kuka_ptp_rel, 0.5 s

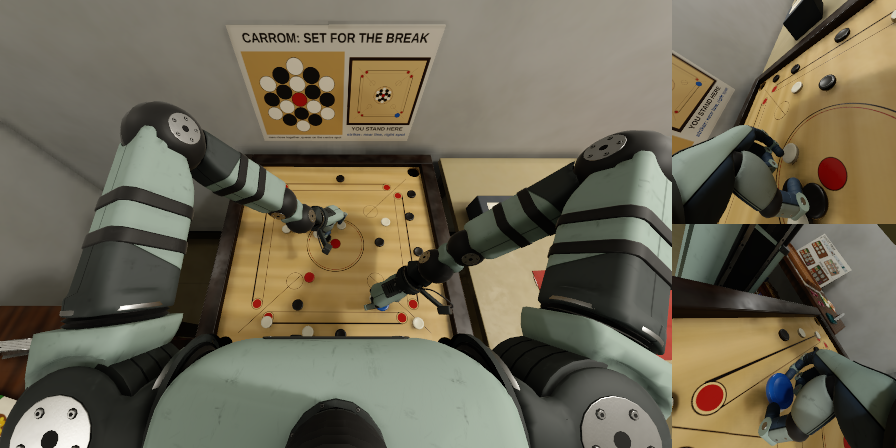R joints 106 33 17 134 -2 3 -130, 231 -119 25, -1 0 -100, -32 95 0, 22, tips 14 15 91, 14 63 91, 5 37 55, -8 35 49. L joints 105 5 29 106 2 27 -47, 453 4 20, 1 -1 -100, -72 69 -1, 20, tips 13 -16 90, 14 -62 92, 6 -36 62, -8 -34 55. Torso joints 729. Base. Head 0 62. Camera 119 -1 682, 47 0 -88, 0 -100 0

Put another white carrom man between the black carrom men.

R: PTP_REL {A1 0.98, A2 2.88, A3 -7.92, A4 -0.40, A5 1.26, A6 -6.03, A7 -14.83}
R: GRIP(7.5)
L: PTP_REL {A1 -3.10, A2 -5.14, A3 5.20, A4 -5.78, A5 13.38, A6 3.36, A7 16.97}
L: SET_middle({middle_x 0.0, middle_y -0.9, middle_z 1.1})
